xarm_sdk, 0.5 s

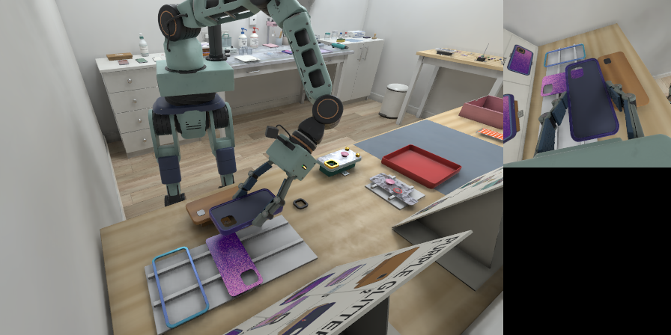R 618 68 75, 16 -70 -70, -97 -23 1, 83. Camera 1052 -67 498, -79 25 -57, 30 95 1
arm.set_servo_cartesian([618.0, 68.2, 74.7, 179.3, -45.7, -76.2])
arm.set_gripper_position(509)

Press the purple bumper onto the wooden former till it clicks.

arm.set_servo_cartesian([564.8, 29.8, 68.2, 179.5, -45.2, -76.8])
arm.set_gripper_position(453)
